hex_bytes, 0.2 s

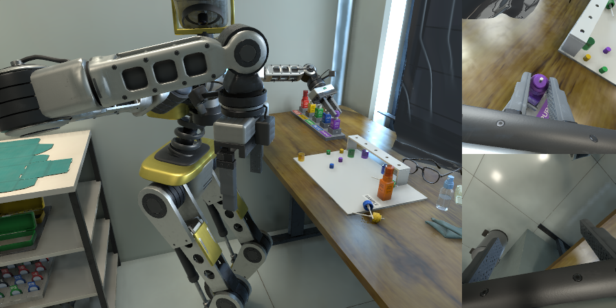R 12 282 471, 0 100 0, 38 0 92, 110. L 411 465 1308, 46 65 -61, -80 0 -61, 24. Base. Camera 569, -2 44 90, 100 3 0

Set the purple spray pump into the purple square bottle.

8008008008008008000007EA800813800800800FE0800800800
